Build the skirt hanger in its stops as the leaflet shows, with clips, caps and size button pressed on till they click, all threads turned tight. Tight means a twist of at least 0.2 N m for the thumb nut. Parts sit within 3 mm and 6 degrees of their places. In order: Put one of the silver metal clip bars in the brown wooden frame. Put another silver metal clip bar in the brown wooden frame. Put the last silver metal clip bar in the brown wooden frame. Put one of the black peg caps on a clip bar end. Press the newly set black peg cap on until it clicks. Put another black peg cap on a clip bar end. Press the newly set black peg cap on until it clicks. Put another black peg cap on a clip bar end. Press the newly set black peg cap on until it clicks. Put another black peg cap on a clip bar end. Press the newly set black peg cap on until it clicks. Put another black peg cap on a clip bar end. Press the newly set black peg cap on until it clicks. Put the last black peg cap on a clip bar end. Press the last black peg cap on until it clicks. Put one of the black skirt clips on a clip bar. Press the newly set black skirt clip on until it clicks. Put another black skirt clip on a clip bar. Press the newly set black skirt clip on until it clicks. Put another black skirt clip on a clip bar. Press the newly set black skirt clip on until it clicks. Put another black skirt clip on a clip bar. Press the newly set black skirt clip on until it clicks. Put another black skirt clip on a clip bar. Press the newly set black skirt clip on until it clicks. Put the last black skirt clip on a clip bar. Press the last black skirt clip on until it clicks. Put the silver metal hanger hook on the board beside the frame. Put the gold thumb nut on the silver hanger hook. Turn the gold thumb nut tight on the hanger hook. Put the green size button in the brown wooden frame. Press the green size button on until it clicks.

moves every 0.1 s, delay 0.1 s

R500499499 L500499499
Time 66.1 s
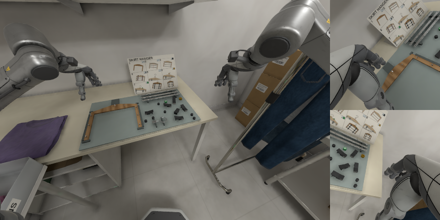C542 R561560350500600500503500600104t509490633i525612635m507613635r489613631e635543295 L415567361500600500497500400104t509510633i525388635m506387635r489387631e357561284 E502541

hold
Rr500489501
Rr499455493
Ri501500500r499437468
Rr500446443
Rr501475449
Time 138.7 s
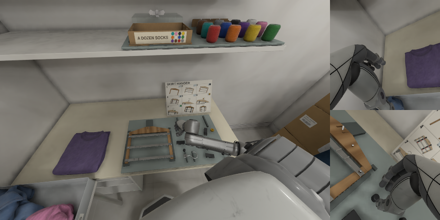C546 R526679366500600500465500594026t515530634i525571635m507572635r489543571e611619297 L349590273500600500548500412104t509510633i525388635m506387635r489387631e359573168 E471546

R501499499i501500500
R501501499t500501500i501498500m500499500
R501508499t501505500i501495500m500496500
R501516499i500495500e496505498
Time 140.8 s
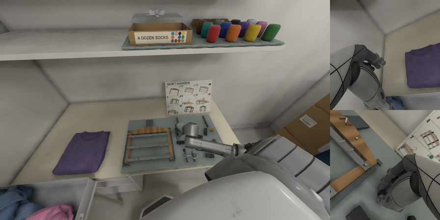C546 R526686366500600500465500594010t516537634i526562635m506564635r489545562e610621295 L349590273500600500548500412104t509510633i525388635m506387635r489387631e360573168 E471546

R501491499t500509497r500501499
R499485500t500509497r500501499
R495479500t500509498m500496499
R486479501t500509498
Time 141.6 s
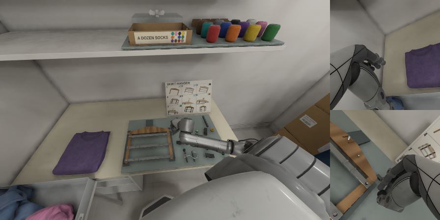C546 R516676366500600500465500594010t516537634i526562635m506564635r489546560e604622302 L349590273500600500548500412104t509510633i525388635m506387635r489387631e360573168 E471546

R484505500t499509497e485506507
R491505500t499509497m500495498
Rt499509497
Rt499509497
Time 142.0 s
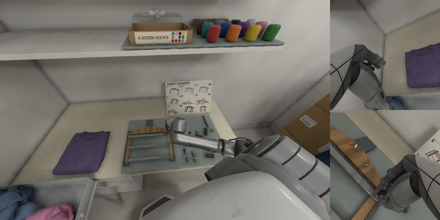C546 R508677367500600500465500594010t516537634i526562635m506564635r489546560e597626305 L349590273500600500548500412104t509510633i525388635m506387635r489387631e360573168 E471546

Rt499509497m500496498
Rt499510497
R501501499t499510497
R501504500t499510497
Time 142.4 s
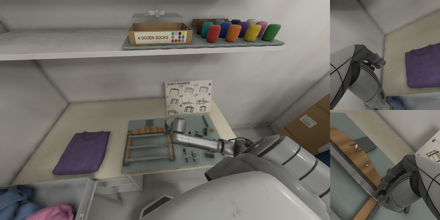C546 R508677367500600500465500594010t516537634i526562635m507564635r489546560e597626305 L349590273500600500548500412104t509510633i525388635m506387635r489387631e360573168 E471546

R501507500t499510497
R501509500t499510497
R501508499t499510497
R501504499t499510497
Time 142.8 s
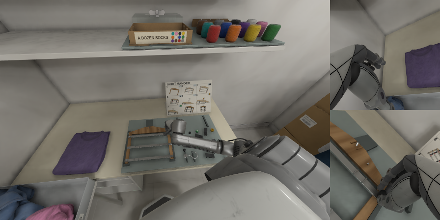C546 R508680367500600500465500594010t516537634i526562635m507564635r489546560e596627304 L349590273500600500548500412104t509510633i525388635m506387635r489387631e360573168 E471546

Rt499510497
Rt499510497
Rt498509497
Rt499505499i499497499m500498499
Rt500501500i500499500m500499500
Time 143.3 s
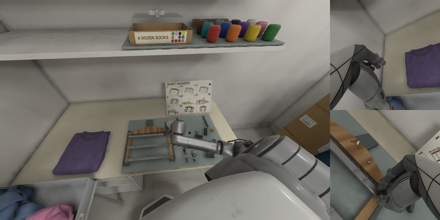C546 R508681367500600500465500594010t516537634i526562635m507564635r489546560e596627303 L349590273500600500548500412104t509510633i525388635m506387635r489387631e360573168 E471546

Rt500499500i500501500m500501500
hold
Rt500499500i500501500m500501500
Ri500501500m500502500
Rt499495500i500506500m500506500r500500501
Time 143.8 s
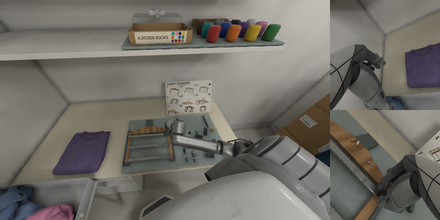C546 R508681367500600500465500594013t516535634i526563636m507566635r489546560e596627303 L349590273500600500548500412104t509510633i525388635m506387635r489387631e360573168 E471546

Rt499494500i500510499m500506500r500498505
Ri499508500m500504500r500499506
Rt500498500i500503500r500499506
R501495500r500499506
